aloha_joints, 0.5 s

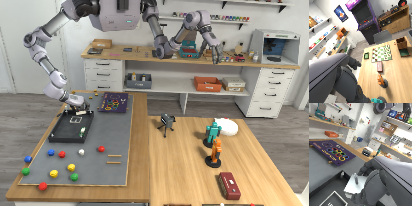R joints -35 46 106 93 -61 -78, 178 -330 998, -16 21 -96, 35 93 14, 46, tips 14 17 124, 23 78 125, 5 78 125, -12 43 56, -28 40 51. L joints 40 -3 105 -3 -108 -1, 589 256 1362, 0 0 -100, -100 0 0, 96, tips 15 12 123, 26 -105 124, 5 -106 125, -16 -106 122, -40 -102 103. Torso joints 747. Base. Camera 1358 -702 1723, -68 55 -48, 59 80 7
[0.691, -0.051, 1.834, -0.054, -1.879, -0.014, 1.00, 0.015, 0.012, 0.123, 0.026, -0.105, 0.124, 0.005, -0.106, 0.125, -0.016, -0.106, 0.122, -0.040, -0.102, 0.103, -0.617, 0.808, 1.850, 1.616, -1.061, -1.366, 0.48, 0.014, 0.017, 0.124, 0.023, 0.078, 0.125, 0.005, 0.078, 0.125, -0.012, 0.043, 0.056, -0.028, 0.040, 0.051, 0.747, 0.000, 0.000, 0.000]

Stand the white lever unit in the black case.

[0.691, -0.051, 1.834, -0.053, -1.879, -0.014, 1.00, 0.015, 0.012, 0.123, 0.026, -0.105, 0.124, 0.005, -0.106, 0.125, -0.016, -0.106, 0.122, -0.040, -0.102, 0.103, -0.507, 0.745, 1.628, 1.645, -1.287, -1.175, 0.32, 0.017, 0.049, 0.115, 0.021, 0.059, 0.121, 0.005, 0.060, 0.120, -0.012, 0.043, 0.056, -0.027, 0.040, 0.051, 0.747, 0.000, 0.000, 0.000]
